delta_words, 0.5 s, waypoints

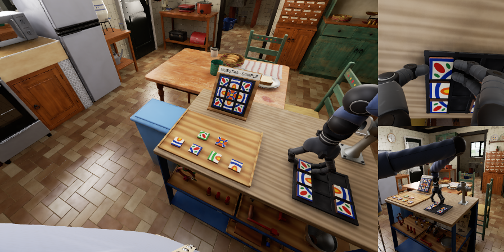R 512 624 366, 3 100 -1, 89 -3 -46, 51, tips 0 -37 162, 15 36 166, -15 36 166. Base. Camera 646, 0 71 70, 100 1 0

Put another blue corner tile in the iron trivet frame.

R up 2 open 9t500496506i500504507m500505507 B500500500
